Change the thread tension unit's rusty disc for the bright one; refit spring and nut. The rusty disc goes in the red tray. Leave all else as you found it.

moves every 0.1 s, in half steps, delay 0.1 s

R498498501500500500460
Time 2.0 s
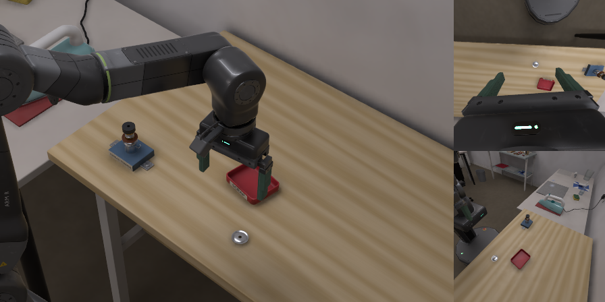C546 R503748472500600500416500555110e420661443

R489504512500510500460
R476510531500528500460
R461518555500548500500
R446524574500562500460
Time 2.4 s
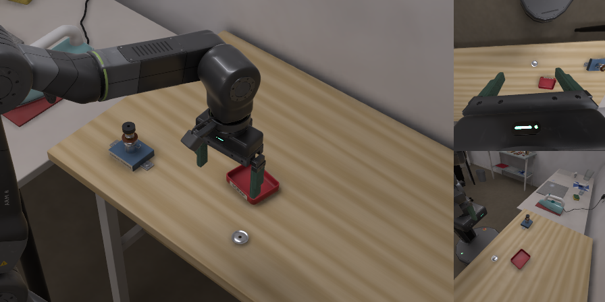C546 R499750478500600500429500570087e419661444

R438528583500572500463
R437530585502576499500
R439530585502576499500
R437530585500576500500
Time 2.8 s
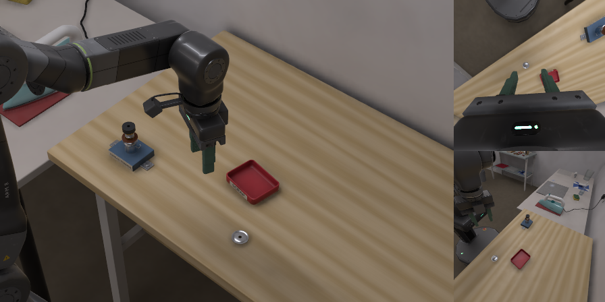C546 R486757496500600500475500597050e416661449

R437530585500578500500
R437530585503578501500
R439530585503576501500
R439530585502576499500
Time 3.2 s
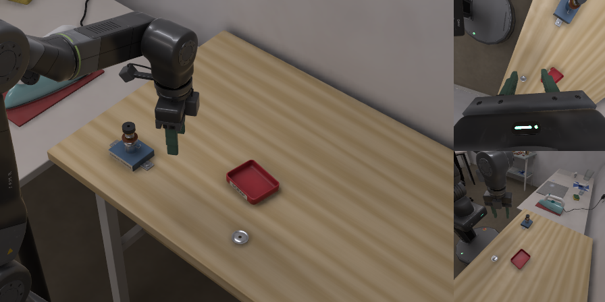C546 R473763515500600499531501595050e415662456

R440530587502576499500
R439530585503576501500
R439530585501576502500
R439532585500578500500
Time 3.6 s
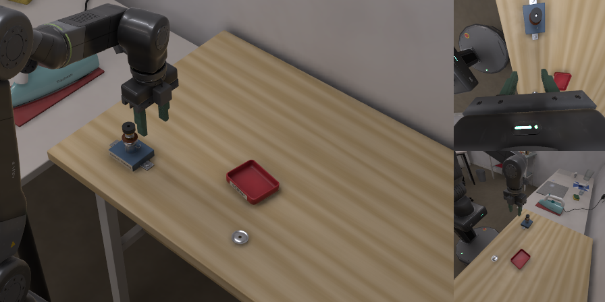C546 R460770533500600499576500564050e414666467

R440536582502576499500
R442540580502572499500
R454544565503560501500
R467546542501542502500
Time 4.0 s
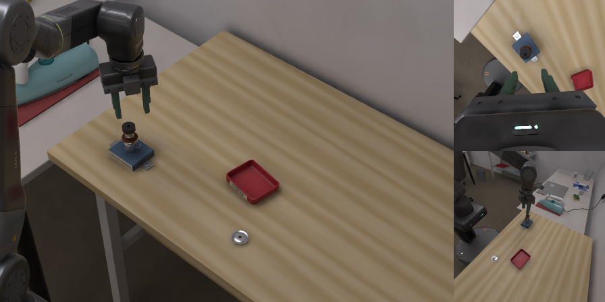C546 R449779550500600499598500519050e413671480

R483536520502522499500
R494520506502508499500
R499508498
hold
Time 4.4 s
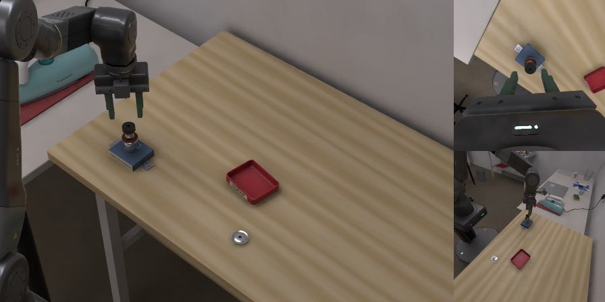C546 R446784553500600500600500509050e412673485

hold
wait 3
R501498496
hold
hold
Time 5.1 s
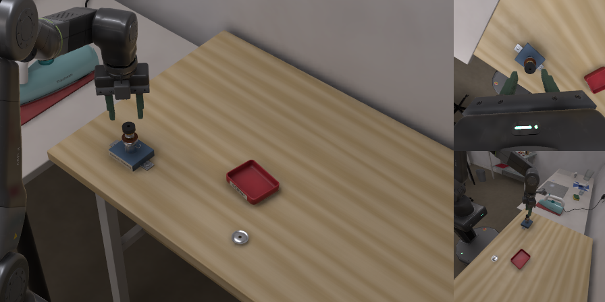C546 R447784553500600500600500509050e412673484

R499500498
R501516497
R503534497
R503540497
R501536496
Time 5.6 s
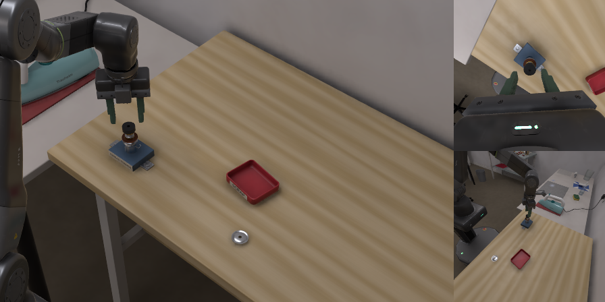C546 R447789553500600500600500509050e413675487

R499526496
R499512498
hold
R499500498
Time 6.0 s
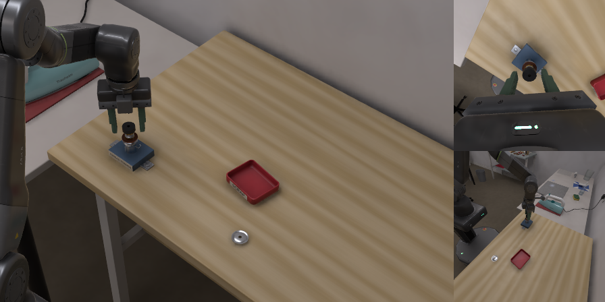C546 R447794552500600500600500509050e414676489

R499500498500500500460
R499500498500500500460
R499498498500500500460
hold
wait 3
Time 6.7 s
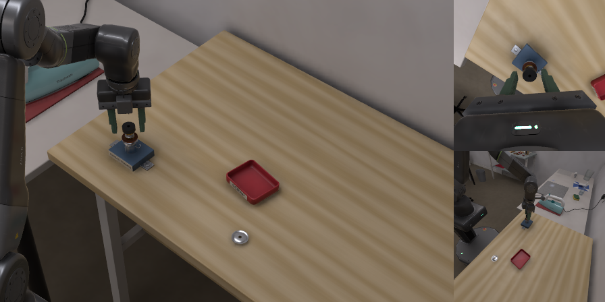C546 R447794552500600500600500509050e414676489

hold
R501498497500500500461
R499498498
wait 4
R499498498500450500500
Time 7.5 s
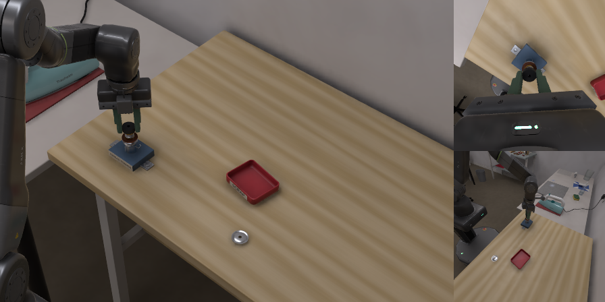C546 R447794553500600500600500509028e414676489

R499498498500400500500
R499498498500380500500
R499498498500380500500
R499498498500378500500
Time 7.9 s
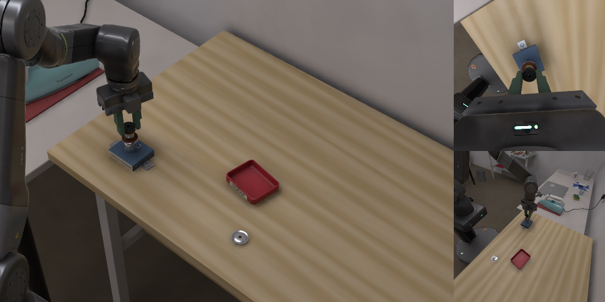C546 R447794553500600500572500570028e414676489

R499498498500378500500
R497498499500378500500
R497498499500378500500
R497498499500378500500
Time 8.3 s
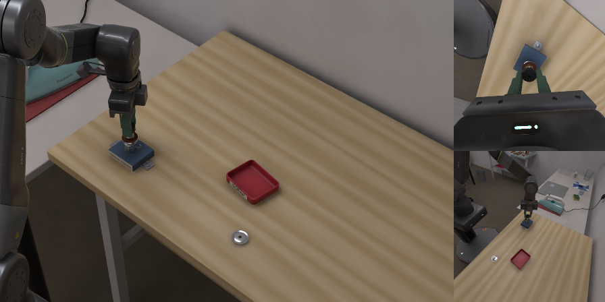C546 R447794553500600500490500600028e414676489

R497498499500378500500
R497498499500378500500
R497498497500378500500
R497498497500378500500
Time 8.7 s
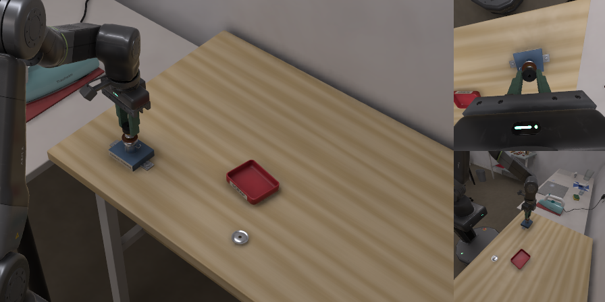C546 R447794553500600500416500554028e414676489

R497498497500378500500
R497498497500378500500
R497498497500378500500
R499498496500378500500
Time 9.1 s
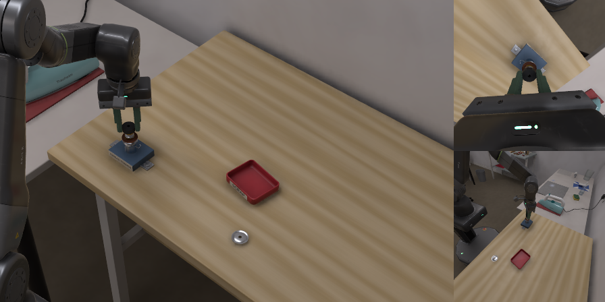C546 R447794553500600500405500468028e414676489

R499498496500378500500
R499498496500380500500
R499498496500380500500
R499498496500378500500
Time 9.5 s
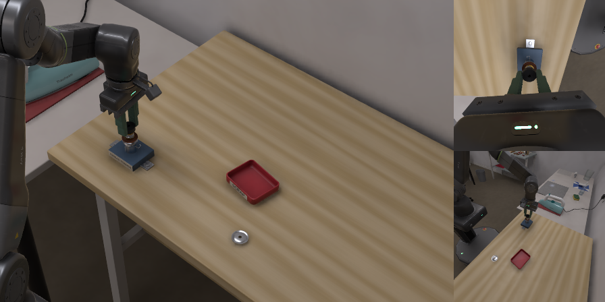C546 R447794553500600500465500406028e414676489

R499498496500378500500
R499498496500378500500
R499498496500386500512
R499498498500428500500
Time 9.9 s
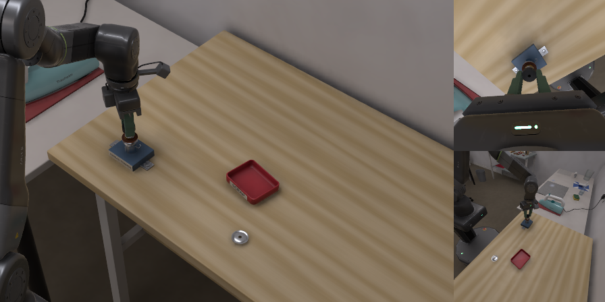C546 R447794553500600500551500414028e414676489

R499498498500472500500
hold
hold
hold
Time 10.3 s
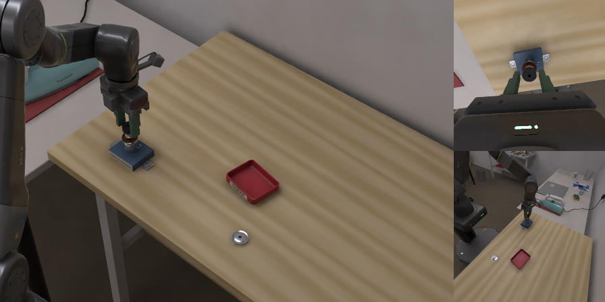C546 R447794553500600500568500427040e414676489

hold
hold
R501500497500550500500
R502500499500600500500
R502498499500620500500
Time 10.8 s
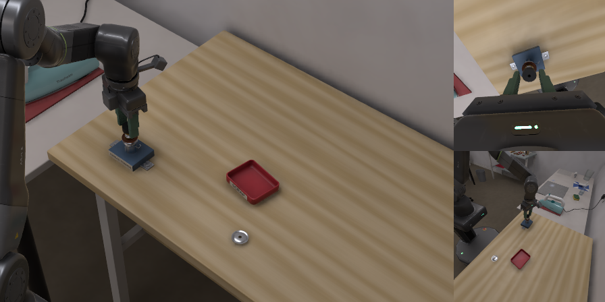C546 R447794553500600500539500408040e414676489

R501498497500622500500
R499498498500622500500
R499500498500622500500
R499500498500622500500
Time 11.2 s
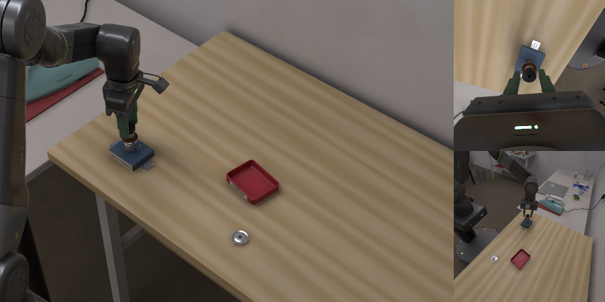C546 R447794553500600500452500412040e414676489

R501498497500622500500
R499498498500622500500
R499498498500622500500
R499498498500622500500
